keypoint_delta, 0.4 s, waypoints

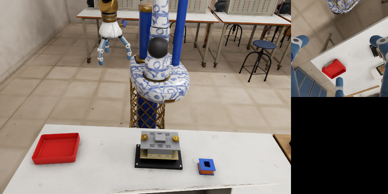R -132 377 810, 1 100 0, 46 0 -89, 125, tips 0 -71 147, 61 35 147, -61 35 147. Base. Camera 703, 2 59 81, 100 -3 0

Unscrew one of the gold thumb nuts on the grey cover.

R501499503511500476487500522t500510500i486492500m514492500 B500500500
